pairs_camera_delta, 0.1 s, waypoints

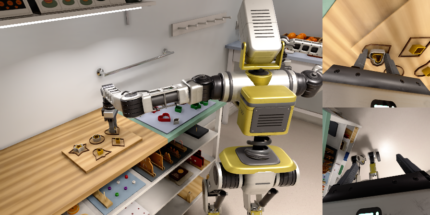R 607 -139 1348, 3 88 46, 100 -4 1, 110. L -244 105 1290, 3 88 47, -5 47 -88, 47. Base. Camera 722, -3 -88 -47

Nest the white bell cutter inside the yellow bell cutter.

R: position x=+0 y=+0 z=+0 | L: position x=+0 y=-4 z=-2 rotation rx=-0.2 ry=+0.2 rz=+0.2 grip=+1 | base forward=-1 left=+0 turn_left=+0.0
